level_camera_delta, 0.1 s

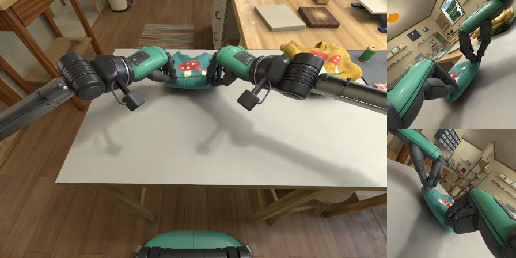R 52 323 383, -33 86 38, -56 -51 66, 0, tips 16 37 125, 21 52 126, 4 51 127, -13 47 122, -28 48 110. L -57 322 379, 34 86 37, -57 50 -65, 0, tips 14 -46 125, 22 -48 125, 3 -52 128, -13 -47 122, -28 -49 110. Base. Head 0 46. Camera 1241, 0 83 56, 100 0 0

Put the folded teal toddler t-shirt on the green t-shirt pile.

R500490502t505543475i498475487m501485491r500500500l500500500 L500490501500500500500t508457474i495524488m502518490r500500500l500499500 B500500500
